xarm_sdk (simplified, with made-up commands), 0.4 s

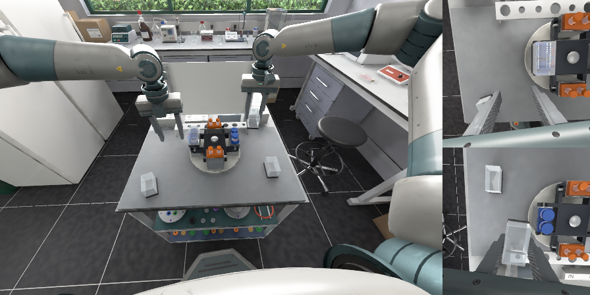R 637 -222 213, 0 -1 -100, 20 98 -1, 45. L 566 120 203, 1 0 -100, 2 -100 0, 64. Base. Camera 134 -12 600, 66 -9 -75, -14 -99 0
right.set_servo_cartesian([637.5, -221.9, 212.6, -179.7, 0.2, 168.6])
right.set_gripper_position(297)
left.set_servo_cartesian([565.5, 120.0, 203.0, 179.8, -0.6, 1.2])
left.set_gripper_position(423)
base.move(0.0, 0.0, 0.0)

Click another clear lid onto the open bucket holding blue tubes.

right.set_servo_cartesian([612.3, -143.7, 230.9, -179.6, 0.2, 173.9])
right.set_gripper_position(230)
left.set_servo_cartesian([498.9, 200.3, 161.3, 179.9, 0.0, 8.7])
base.move(0.1, 0.0, 0.0)
